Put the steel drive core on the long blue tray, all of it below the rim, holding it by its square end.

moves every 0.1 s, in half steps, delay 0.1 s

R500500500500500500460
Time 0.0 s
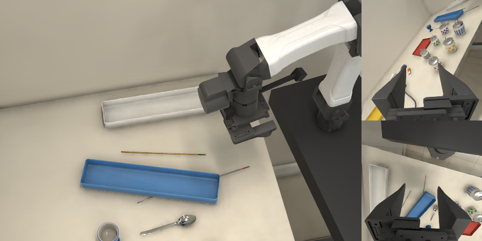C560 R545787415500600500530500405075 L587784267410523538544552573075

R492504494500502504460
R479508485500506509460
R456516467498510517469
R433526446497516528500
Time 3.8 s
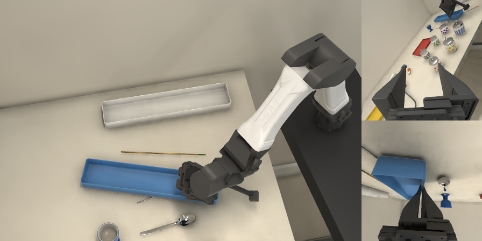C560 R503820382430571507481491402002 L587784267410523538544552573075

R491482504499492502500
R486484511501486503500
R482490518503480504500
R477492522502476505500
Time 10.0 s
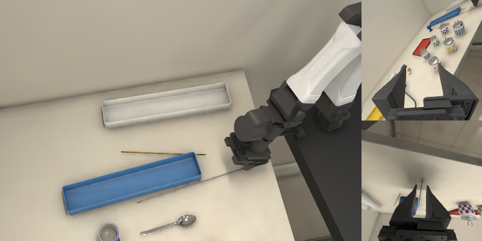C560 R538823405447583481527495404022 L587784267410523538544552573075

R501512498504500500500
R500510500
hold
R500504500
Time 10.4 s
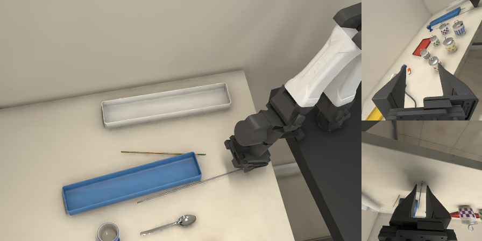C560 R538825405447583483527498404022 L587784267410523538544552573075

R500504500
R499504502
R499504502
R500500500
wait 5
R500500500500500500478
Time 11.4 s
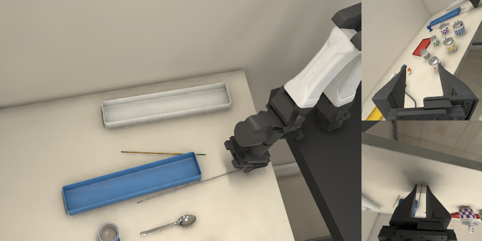C560 R538826405447583483527498404022 L587784267410523538544552573075

hold
R499500502
hold
hold
R498494499
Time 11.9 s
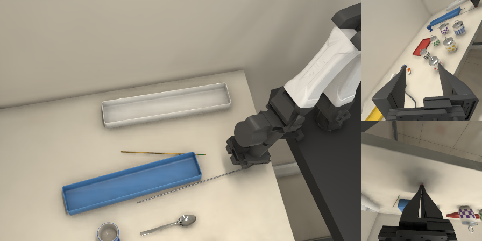C560 R538826405447583483527498404001 L587784267410523538544552573075

R498486499
R496470500
R492456498
R488436496
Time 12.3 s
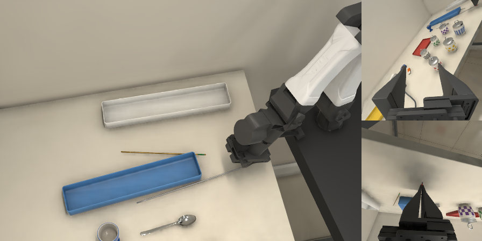C560 R538822405447583483527498404001 L587784267410523538544552573075

R486422497
R484406496
R482396495
R480392494
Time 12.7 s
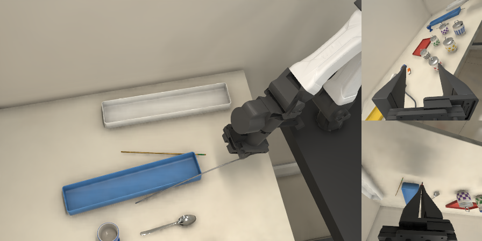C560 R535807404447583483527498404001 L587784267410523538544552573075

R476394494
R469404495
R457420496
R443440498500502500500
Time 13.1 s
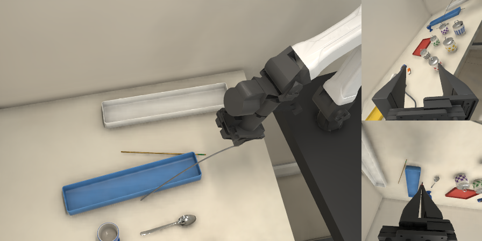C560 R529788403447583483527498404001 L587784267410523538544552573075

R429454498
R418472498502504501500
R409484498
R409494498501504498500
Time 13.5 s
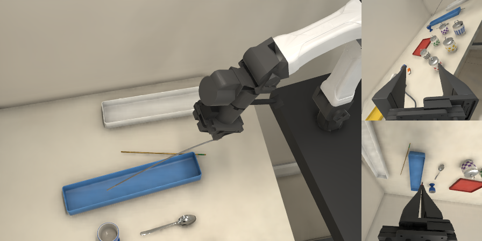C560 R515781402446583484525498403001 L587784267410523538544552573075

R415498499501504498500
R429500502
R443500502
R460502500
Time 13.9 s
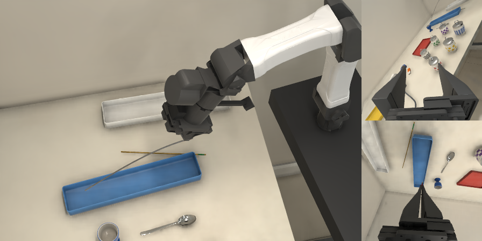C560 R499780402446583486523499403001 L587784267410523538544552573075

R473502500500502500500
R487502500
hold
R497500501
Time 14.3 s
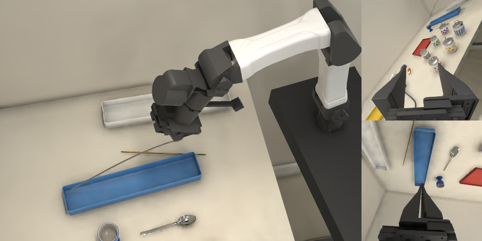C560 R495780402446583486523499403001 L587784267410523538544552573075

hold
hold
hold
hold
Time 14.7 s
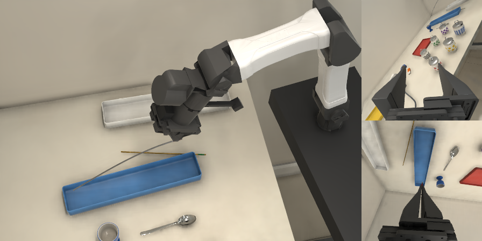C560 R495780402446583486523499403001 L587784267410523538544552573075

hold
hold
R500508500
R500518500
R499536502
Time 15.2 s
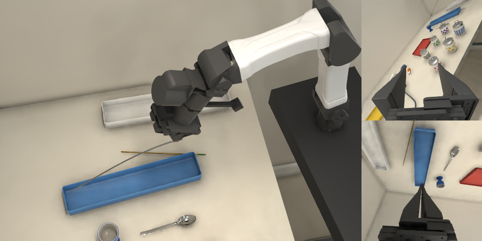C560 R495781402446583486523499403001 L587784267410523538544552573075

R499550502502500501500
R499570502
R503584504
R505594503
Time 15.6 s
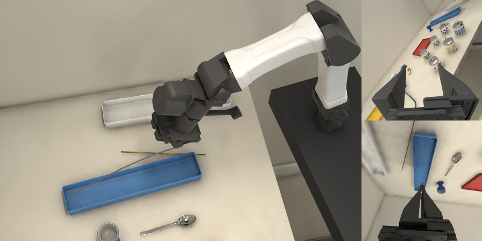C560 R495792402446583487523499403001 L587784267410523538544552573075

R508598506
R511596505
R512590506
R511580505
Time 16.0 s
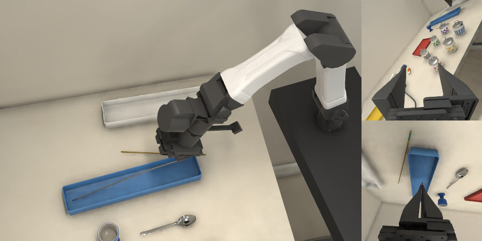C560 R497810403446583487523499403001 L587784267410523538544552573075

R509568505
R507552504
R507540504
R504524502
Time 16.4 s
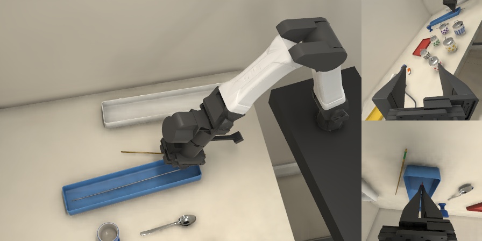C560 R499822404446583487523499403001 L587784267410523538544552573075

R502516501
hold
hold
hold
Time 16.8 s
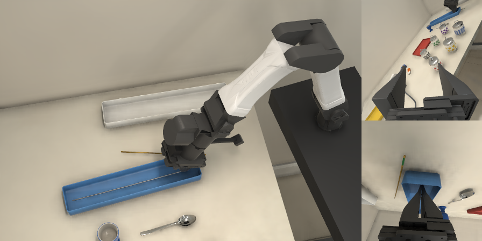C560 R499824404446583487523499403001 L587784267410523538544552573075

R499502502502500501513
hold
hold
hold
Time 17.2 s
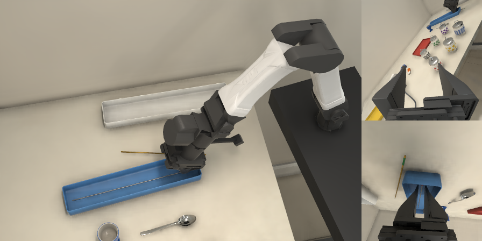C560 R499824404445583487523500403014 L587784267410523538544552573075

R502498501500500500500
R502486501
R502466501
R503436504500500504500
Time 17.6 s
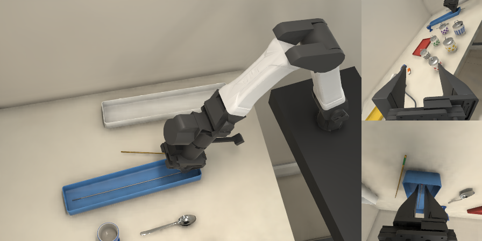C560 R499823404446583487523500403014 L587784267410523538544552573075

R507410504497500510500
R512392504494500520500
R515386505493500528500
R517406506494500526500
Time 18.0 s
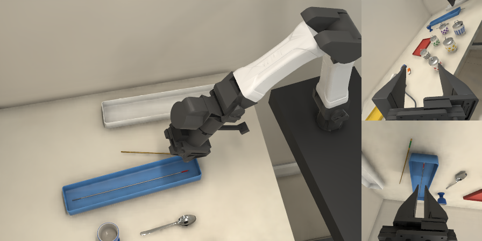C560 R501805404439578485523499403014 L587784267410523538544552573075

R513432505494500520500
R508464502496500512500
R504484502
hold
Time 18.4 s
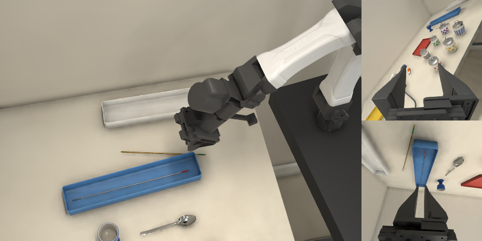C560 R503794405430570483523498403014 L587784267410523538544552573075

hold
hold
hold
hold
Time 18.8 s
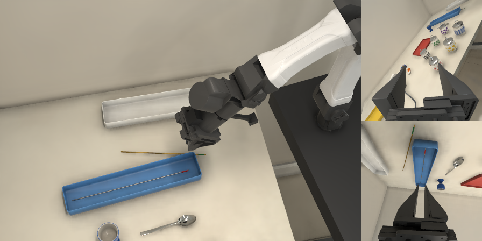C560 R503794405430570483523498403014 L587784267410523538544552573075

hold
hold
hold
hold
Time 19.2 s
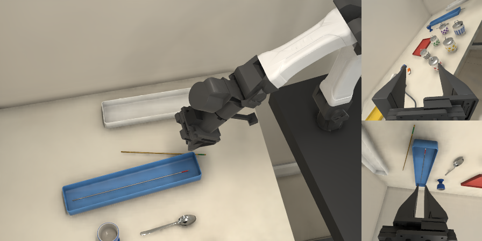C560 R503794405430570483523498403014 L587784267410523538544552573075

hold
hold
hold
hold
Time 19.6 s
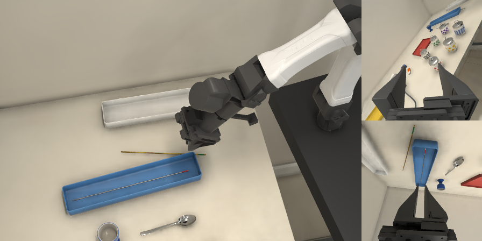C560 R503794405430570483523498403014 L587784267410523538544552573075

hold
hold
hold
hold
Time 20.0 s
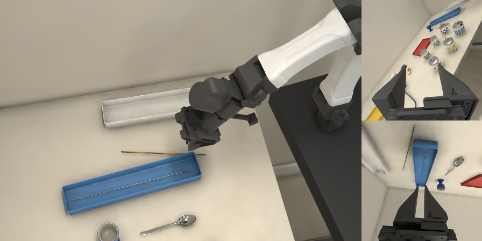C560 R503794405430570483523498403014 L587784267410523538544552573075

done
